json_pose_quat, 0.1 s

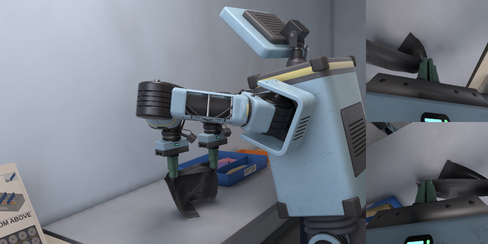R 327 89 170, 0 1 -100, 14 99 1, 3. L 381 262 172, 1 0 -100, 21 98 0, 2. Base. Camera -451 1272 534, 60 -78 -14, -79 -60 -5
{"right": {"position": [0.327, 0.089, 0.170], "rotation": [0.000, -0.069, -0.998, -0.004], "gripper": 0.003}, "left": {"position": [0.381, 0.262, 0.172], "rotation": [0.006, 0.105, 0.994, 0.000], "gripper": 0.002}, "base": [0.000, 0.000, 0.000]}

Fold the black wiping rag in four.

{"right": {"position": [0.317, 0.061, 0.201], "rotation": [0.004, -0.034, -0.999, 0.001]}, "left": {"position": [0.362, 0.236, 0.205], "rotation": [0.003, 0.083, 0.997, 0.000], "gripper": 0.000}}
